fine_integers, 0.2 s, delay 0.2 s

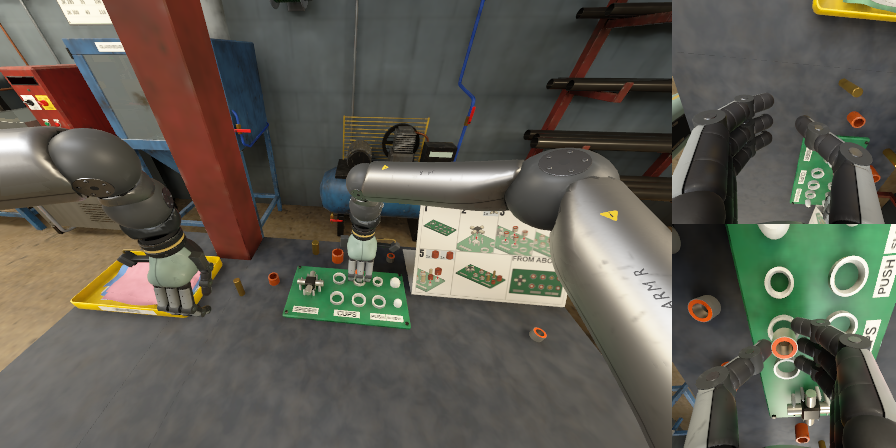R 587 -15 45, 0 0 -100, -100 0 0, 23, tips 0 -21 145, 23 16 146, 0 20 147, -23 17 146. L 388 318 155, 0 0 -100, 100 1 0, 23, tips 0 21 145, 23 -19 146, 0 -19 146, -23 -19 146. Base. Head 6 37. Camera 141 10 560, 79 8 -61, 10 -100 0
58705,-1547,4452,-22161,22235,38,2350,0,-2090,14504,2303,1598,14629,0,2030,14695,-2303,1750,14624,38803,31791,15510,22096,22290,18,2261,0,2108,14499,2303,-1912,14649,0,-1923,14604,-2303,-1920,14635,0,0,0,983,6504

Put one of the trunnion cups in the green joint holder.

58739,-1644,4171,-22157,22229,50,837,0,-1653,14396,2303,1508,14629,0,1528,14595,-2303,1660,14624,38809,31809,15501,22097,22289,20,2308,0,2140,14490,2303,-1841,14649,0,-1931,14599,-2303,-1930,14630,2,18,0,982,6508
